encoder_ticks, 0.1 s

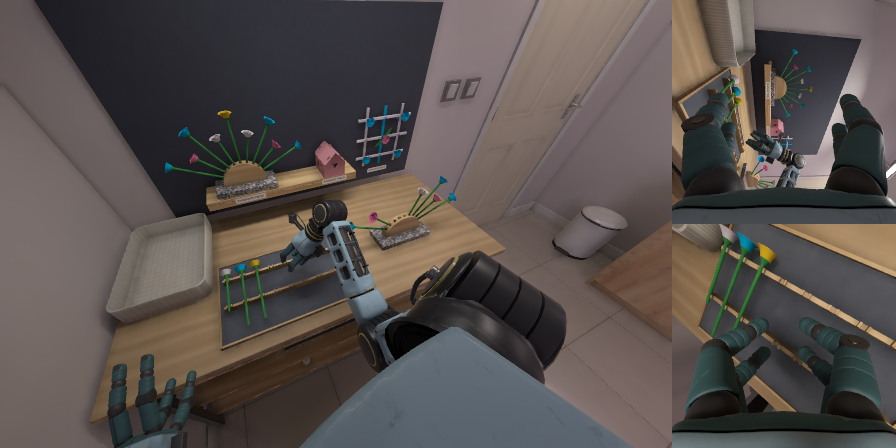R joints 11 1 22 107 27 -103 74, 491 -282 100, 37 37 -85, 13 -93 -35, 30, tips 19 -23 131, 19 23 131, -19 24 131, -19 -24 131. L joints -31 31 -28 132 -98 -14 -71, 397 71 197, 89 -46 6, -2 8 100, 112, tips 19 66 131, 19 -66 131, -19 -66 131, -19 66 131. Torso joints 746. Base. Head -47 43. Camera 108 -61 652, 50 -53 -69, -73 -68 0
2175,2062,2298,3266,2350,874,2887,30,19,-23,131,19,23,131,-19,24,131,-19,-24,131,1695,2402,1724,3547,935,1893,1244,112,19,66,131,19,-66,131,-19,-66,131,-19,66,131,746,0,0,2048,1512,2540

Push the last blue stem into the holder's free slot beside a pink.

2285,2017,2197,3148,2217,854,3057,30,19,-24,131,19,24,131,-19,24,131,-19,-24,131,1695,2404,1724,3548,934,1893,1246,112,19,66,131,19,-66,131,-19,-66,131,-19,66,131,747,0,0,2048,1513,2540
